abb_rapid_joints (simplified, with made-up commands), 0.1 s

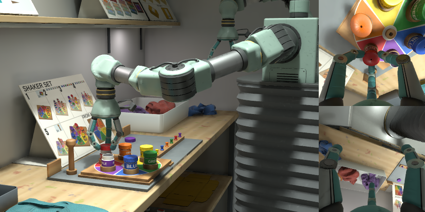R joints -27 133 28 114 -81 84 105, 408 -325 306, 0 0 -100, 0 100 0, 142, tips 0 -82 147, 71 41 147, -71 41 147. L joints 55 62 -51 84 -146 117 153, 489 478 85, 0 0 -100, -100 6 0, 36, tips 0 24 146, 23 -14 146, -23 -14 146. Torso joints 396. Base. Camera -368 1642 447, 49 -86 -16, -87 -50 0
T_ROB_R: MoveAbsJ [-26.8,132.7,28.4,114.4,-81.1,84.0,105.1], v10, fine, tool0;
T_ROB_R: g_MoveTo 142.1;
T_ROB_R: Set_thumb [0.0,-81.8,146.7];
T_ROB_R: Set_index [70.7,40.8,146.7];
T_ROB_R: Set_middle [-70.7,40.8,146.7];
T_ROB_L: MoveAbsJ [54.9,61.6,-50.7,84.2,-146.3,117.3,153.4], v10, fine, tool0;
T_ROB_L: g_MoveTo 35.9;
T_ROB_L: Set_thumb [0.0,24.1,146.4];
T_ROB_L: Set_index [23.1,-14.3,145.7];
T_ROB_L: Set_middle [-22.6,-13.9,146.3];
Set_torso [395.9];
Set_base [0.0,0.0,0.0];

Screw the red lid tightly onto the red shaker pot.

T_ROB_L: MoveAbsJ [55.2,61.5,-50.9,83.6,-146.3,117.4,152.9], v30, fine, tool0;
T_ROB_L: g_MoveTo 21.0;
T_ROB_L: Set_thumb [1.0,12.3,141.2];
T_ROB_L: Set_index [6.4,-3.8,138.2];
T_ROB_L: Set_middle [-8.2,-6.8,141.1];
Set_base [-0.1,0.0,0.0];
